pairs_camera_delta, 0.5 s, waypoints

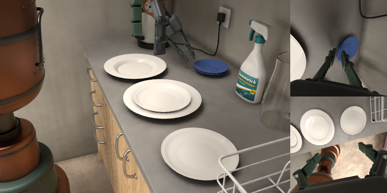R 5 -129 660, 0 86 50, 35 47 -81, 138. L 186 -174 1162, 58 75 33, 80 -44 -41, 22. Camera 495, 0 -86 -50

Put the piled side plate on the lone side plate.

R: position x=+21 y=+9 z=+68 rotation rx=+0.5 ry=+8.5 rz=+5.1 grip=-46 | L: position x=-26 y=-62 z=-32
